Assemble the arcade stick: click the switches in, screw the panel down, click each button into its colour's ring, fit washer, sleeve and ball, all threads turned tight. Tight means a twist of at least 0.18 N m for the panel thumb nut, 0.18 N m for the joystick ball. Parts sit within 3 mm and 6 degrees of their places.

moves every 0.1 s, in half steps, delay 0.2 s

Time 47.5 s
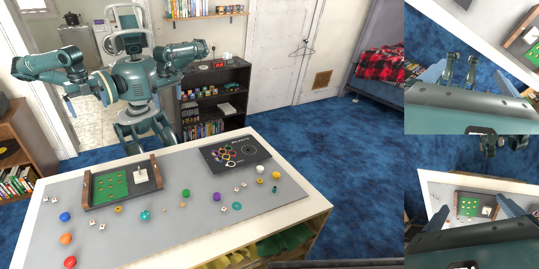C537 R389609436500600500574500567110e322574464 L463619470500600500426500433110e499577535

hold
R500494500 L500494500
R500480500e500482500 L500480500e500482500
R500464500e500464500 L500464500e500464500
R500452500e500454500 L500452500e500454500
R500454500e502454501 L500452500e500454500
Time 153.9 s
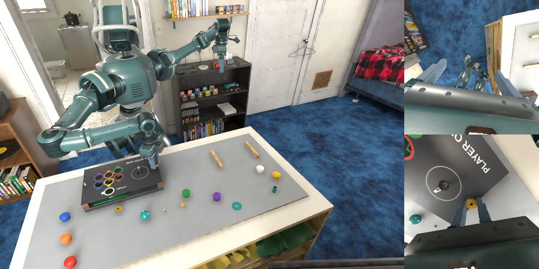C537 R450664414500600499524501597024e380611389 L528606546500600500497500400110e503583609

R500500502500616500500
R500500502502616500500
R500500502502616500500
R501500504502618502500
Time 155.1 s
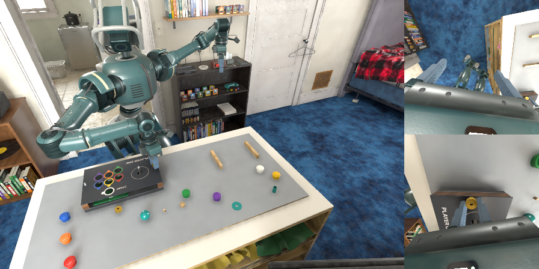C537 R450664414500600500558500419024e379612389 L528606546500600499497500400110e503584609

R506500501502618500500
R506500501500616500500e504500501
R506500499500616500500
R504500499500618500500
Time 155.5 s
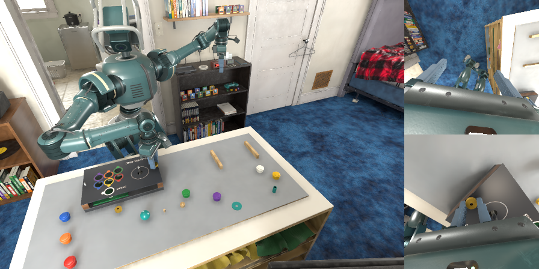C537 R450664414499600500469499405024e379613389 L528606547500600500497500400110e503584609

R504500499500618500500
R504500499500616500500
R505500497500616500500e502498500
R503500496500616500500
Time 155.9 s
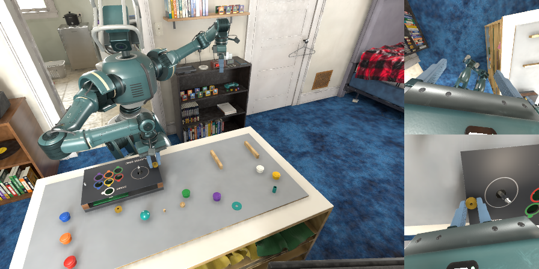C537 R450664414499600500409500460024e379614389 L528606547500600500497500400110e503583609

R503500496500610502500
R502500498500572502500
hold
hold
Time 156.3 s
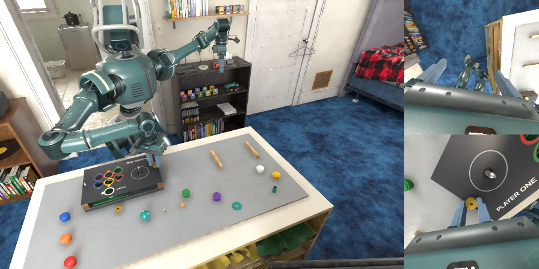C537 R450664414500600500408500539024e379614389 L528606547500600499498500400110e503583609

R500500498
R500500498500502500510
hold
hold
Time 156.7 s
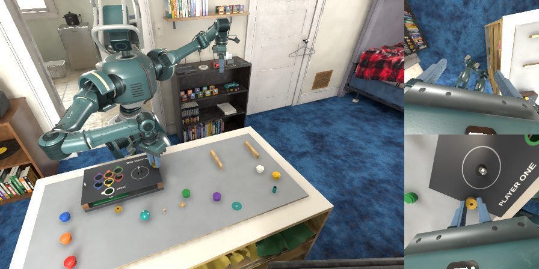C537 R450664414500600500413500550024e379614389 L528606547500600500497500400110e503583609

hold
R500500500500492500500
R500500500500452500500
R500500500498410500500
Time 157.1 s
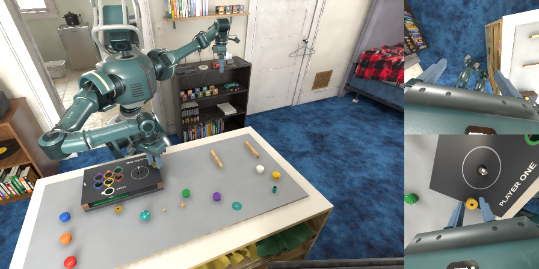C537 R450664414500600500414500550034e379614389 L528606547500600500497500400110e503583609

R500500500498390500500
R500500500500386498500e500494500
R500500500500384498500
R500500500500384498500
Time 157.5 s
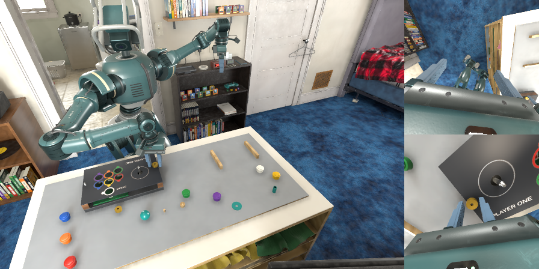C537 R450664414500600500401500490034e379614389 L528606547500600500497500400110e503583609

R500500500500384500500
R500500500500384500500
R500500500498384498500e498490498
R500500500498384498500
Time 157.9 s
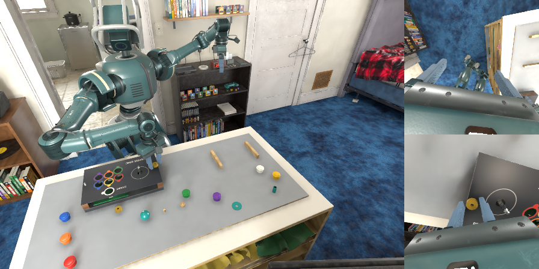C537 R450664414500600500433500426034e379613389 L528606547500600500497500400110e503583609

R500498500500384498500
R500500500500384500500
R500502500500384500500
R500500500500384500500
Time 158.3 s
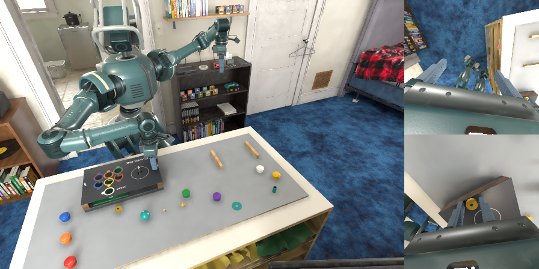C537 R450664414500600500521500402034e379612389 L528606547500600499497499400110e503584609

R500500500500384498500
R500500500500384498500e498492500
R500500500500386498500
R500500500500386500500
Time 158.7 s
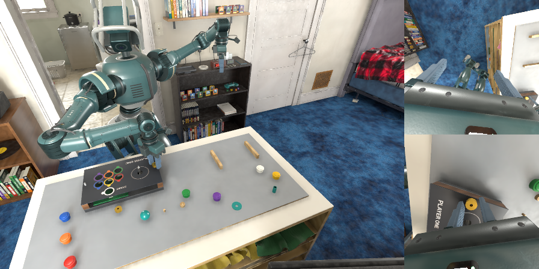C537 R450664414500600500586500450034e379612389 L528606547500600500497500400110e503584609

R500500500500384500500
R500500500500384498500
R500500500500384498500
R500500500498384498500
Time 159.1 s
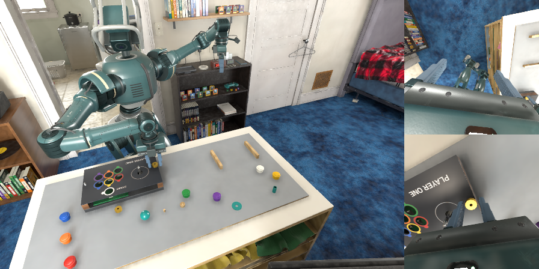C537 R450664414500600500595500530034e379611389 L528606547500600500497500400110e503583609

R500500500498384500500e500490498
R500500500500392500500
R500500500500430500500
hold
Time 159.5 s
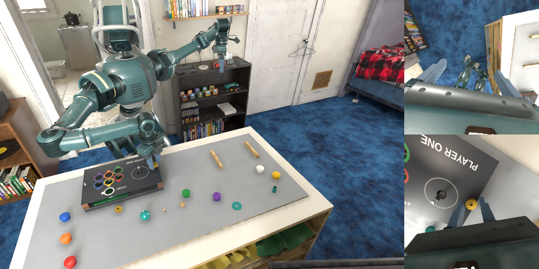C537 R450664414500600500551500586034e379611389 L528606547500600500497500400110e503583609

R500500500
R500500500500500500466
hold
hold
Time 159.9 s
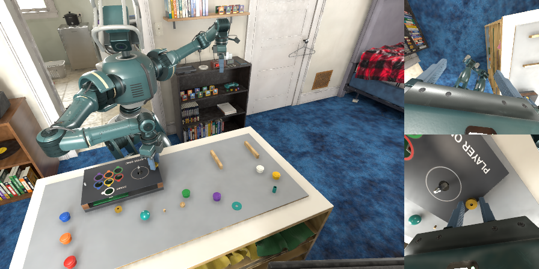C537 R450664414500600500522500598034e379610388 L528606547500600500497500400110e503583609

hold
R500500500500508500500
R500500500500546500500
R500500500500588500500
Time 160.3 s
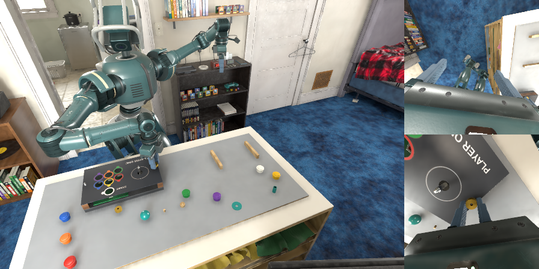C537 R450664414500600500522500597024e379610388 L528606546500600500497500400110e503583609

R500500500502612500500
R500500502502616500500
R502500502502616502500
R502500502500616502500
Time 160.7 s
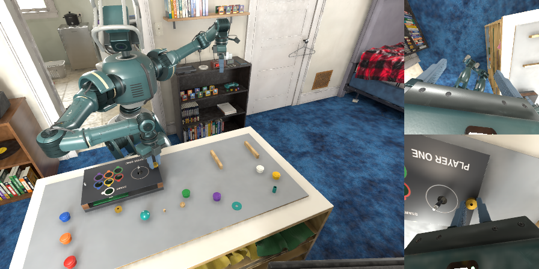C537 R450664414500600500575500566024e379611389 L528606546500600500497500400110e503583609

R502500502500616500500e502498500
R502500502500616500500
R502500502502616500500
R502500502502616500500
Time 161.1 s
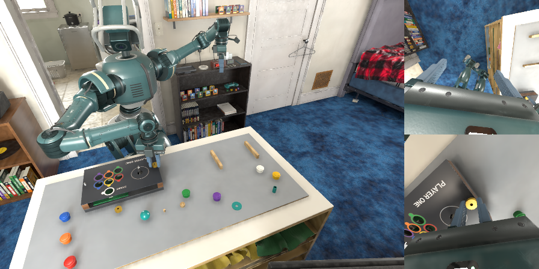C537 R450664414500600499599500488024e379612389 L528606546500600500497500400110e503583609

R504500503502616500500
R504500501500616500500
R504500501500616500500e500496498
R504500501500616500500
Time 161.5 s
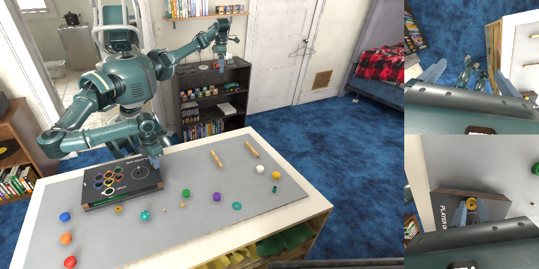C537 R450664414500600500558500418024e379612389 L528606546500600500497500400110e503583609

R502500500502616500500
R502500500502616500500
R502500500502616502500
R502500500502616502500
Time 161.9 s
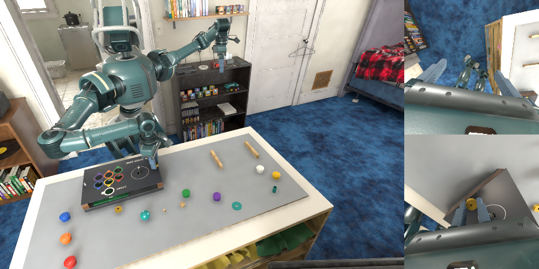C537 R450664414500600500478500402023e379612389 L528606547500600499498499400110e503584609

R502500500500616500500
R502500500500616500500
R502500500500616500500
R502500500500616502500e504498501
